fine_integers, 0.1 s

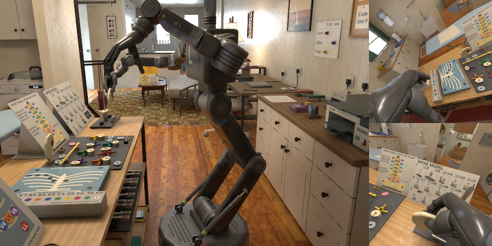R 425 -451 989, 14 41 -90, 95 -30 1, 4, tips 15 37 124, 24 56 125, 6 56 125, -10 43 56, -22 42 51. L 425 355 1184, 0 1 -100, -100 0 0, 96, tips 15 12 123, 21 -106 124, 4 -106 125, -13 -107 122, -28 -104 102. Base. Camera 558 1439 1297, -29 -92 -27, -95 31 -2
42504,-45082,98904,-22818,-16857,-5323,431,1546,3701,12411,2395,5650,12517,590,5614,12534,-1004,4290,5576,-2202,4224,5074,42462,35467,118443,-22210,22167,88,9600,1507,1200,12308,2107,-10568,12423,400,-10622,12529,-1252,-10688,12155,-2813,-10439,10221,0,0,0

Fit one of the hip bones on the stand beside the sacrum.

39343,-50861,98724,-22900,-16723,-5118,0,1834,6146,11404,2178,4511,12075,535,4433,11898,-1016,4316,5567,-2166,4224,5066,42438,35471,118501,-22210,22164,80,9600,1507,1197,12309,2108,-10567,12423,400,-10621,12529,-1252,-10688,12155,-2813,-10439,10221,9,-4,-5
